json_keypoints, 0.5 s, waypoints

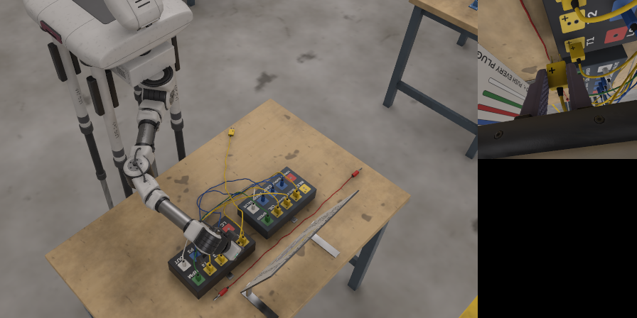R 836 -162 150, -1 56 -83, -100 0 1, 23. Base. Camera 1441 -770 1649, -45 45 -77, 70 72 1
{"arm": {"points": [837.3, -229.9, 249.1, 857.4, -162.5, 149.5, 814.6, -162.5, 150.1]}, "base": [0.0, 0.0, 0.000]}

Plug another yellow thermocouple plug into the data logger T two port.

{"arm": {"points": [808.0, -229.9, 212.3, 817.4, -163.1, 112.5, 797.0, -163.0, 112.8]}, "base": [0.0, 0.1, 0.000]}
